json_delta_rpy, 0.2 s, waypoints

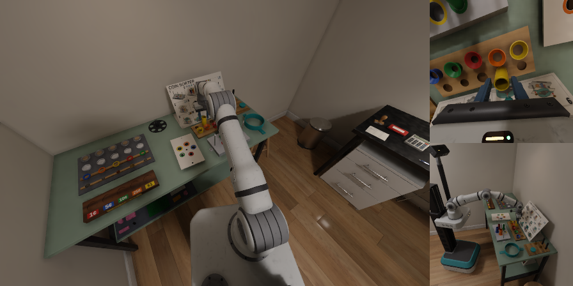R 783 106 85, 0 0 -100, -19 98 0, 43. Base. Camera 0 139 748, 63 -9 -77, -14 -99 0

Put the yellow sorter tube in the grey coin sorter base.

{"arm": {"position": {"x": 0.2, "y": 0.0, "z": -5.4}, "rotation": {"roll": 0.0, "pitch": -0.1, "yaw": 0.0}}}
